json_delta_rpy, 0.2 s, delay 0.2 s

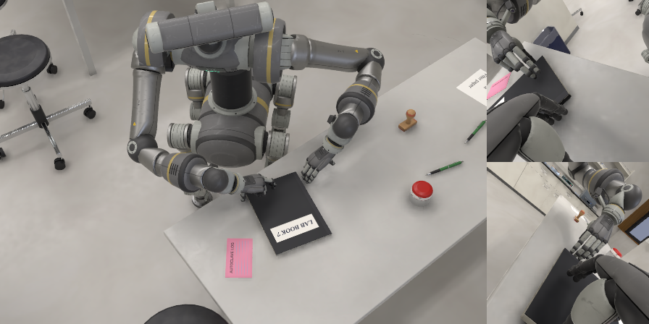R 581 176 23, -11 17 -98, -50 84 21, 81, tips 13 -11 103, 20 89 104, 5 90 105, -9 33 56, -18 33 50. L 469 359 20, -8 15 -99, -50 85 17, 81, tips 13 10 103, 18 -89 104, 3 -90 105, -11 -90 102, -24 -88 86. Camera 1527 326 1405, -60 -12 -79, -15 99 -4

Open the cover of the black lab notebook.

{"right": {"position": {"x": -1.5, "y": 4.6, "z": -0.9}, "rotation": {"roll": 0.1, "pitch": -0.6, "yaw": -0.2}}, "left": {"position": {"x": 2.7, "y": -3.5, "z": 0.7}}}
